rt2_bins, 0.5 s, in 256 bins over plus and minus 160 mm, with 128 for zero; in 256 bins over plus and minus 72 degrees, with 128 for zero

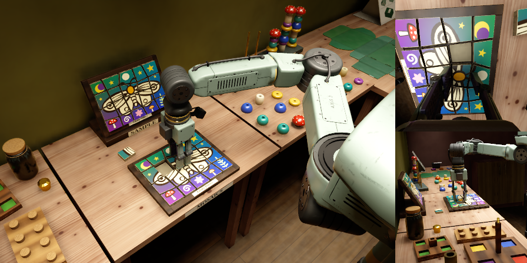R 632 31 728, 0 -1 -100, 99 -11 0, 41. Base. Camera 151 433 1418, 52 -51 -69, -68 -73 3

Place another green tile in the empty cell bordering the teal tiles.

0 133 132 138 128 128 129 153 128 128 128
